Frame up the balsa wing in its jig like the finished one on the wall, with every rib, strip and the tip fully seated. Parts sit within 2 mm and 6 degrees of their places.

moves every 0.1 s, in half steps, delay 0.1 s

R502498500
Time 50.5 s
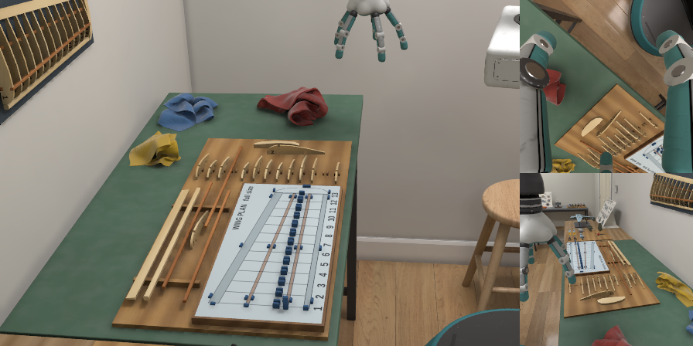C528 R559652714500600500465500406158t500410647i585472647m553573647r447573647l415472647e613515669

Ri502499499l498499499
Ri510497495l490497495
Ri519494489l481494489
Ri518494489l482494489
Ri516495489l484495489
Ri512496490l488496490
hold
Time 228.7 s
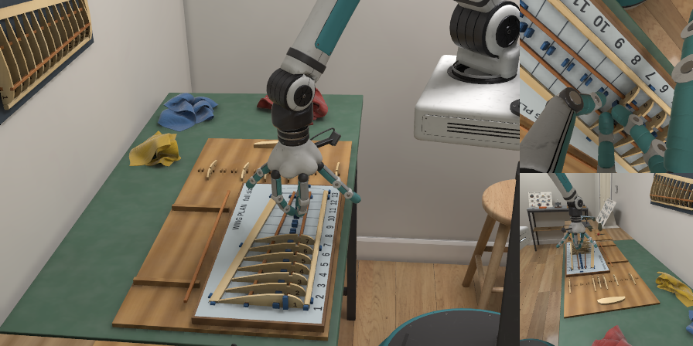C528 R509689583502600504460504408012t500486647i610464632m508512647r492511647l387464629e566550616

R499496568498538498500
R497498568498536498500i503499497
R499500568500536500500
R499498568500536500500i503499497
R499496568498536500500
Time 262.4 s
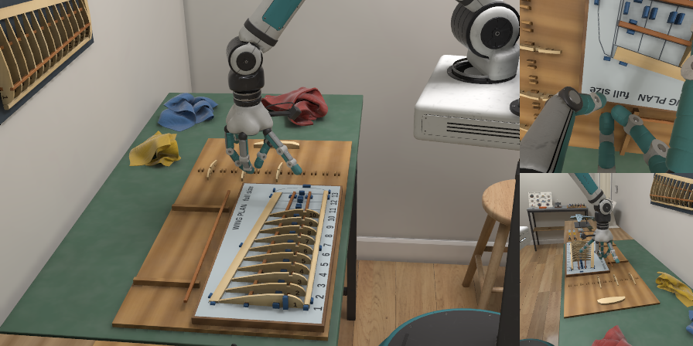C528 R484689629501600500416501445012t500486646i613463629m508511647r492512646l389464631e555554637

R456498552502536502500
R456498552500536502500
R456498552500538502500
R458498552500538502500
R458498552500536500500
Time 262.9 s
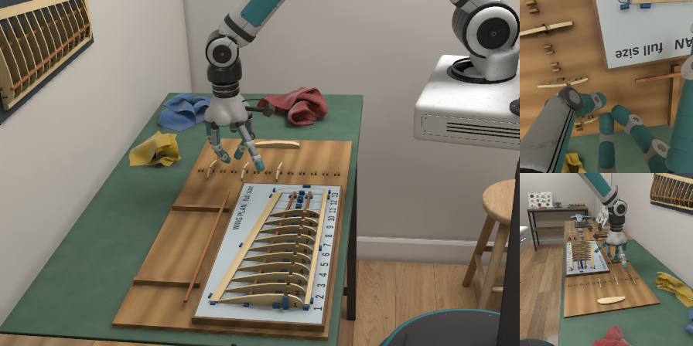C528 R471689643500600500403500477012t500486646i613463629m508511647r492512646l389464631e549559643

R456500552500536500500
R456504552500536502500
R460514550500536502500
R464524544502534502500
R479536527502524502500
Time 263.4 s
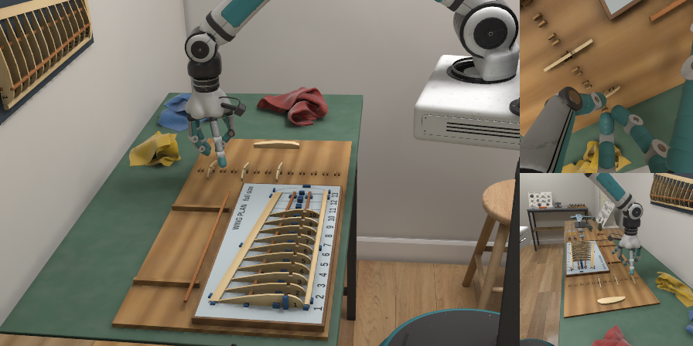C528 R461691655500600500400500507012t500486646i613463629m508511647r492512646l389464631e543566649

R494540510
R502526502500502502500
hold
R502496500500500500500
R502496500
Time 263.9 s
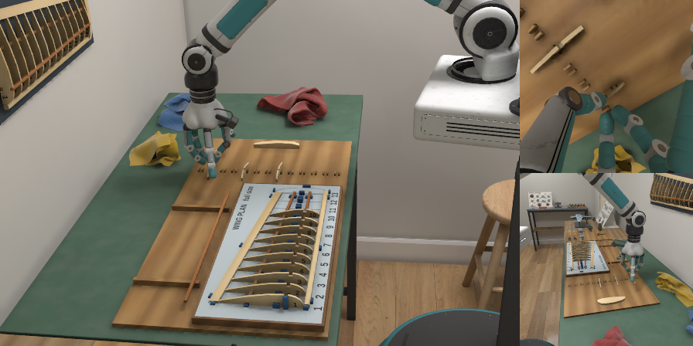C528 R459698657500600500401500515012t500486646i613463629m508511647r492512647l389464631e539572650

hold
hold
hold
R502512502
R502526502
R502530500
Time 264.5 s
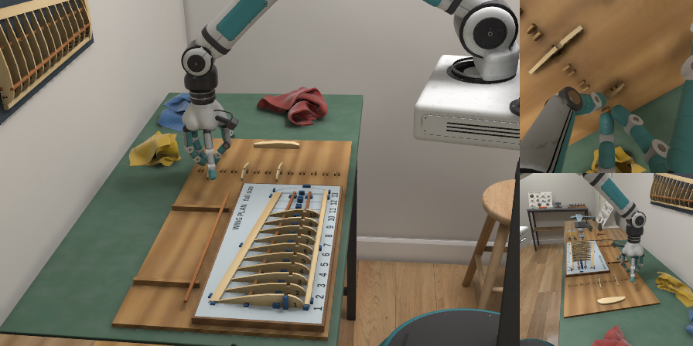C528 R459701657500600500401500515012t500486646i613463629m508511647r492512647l389464631e538574650

R502520500
R502508500
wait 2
Rt500501500m499499500r501498500l498499498
Rt500504500m497496500r502496500
Rr503496500
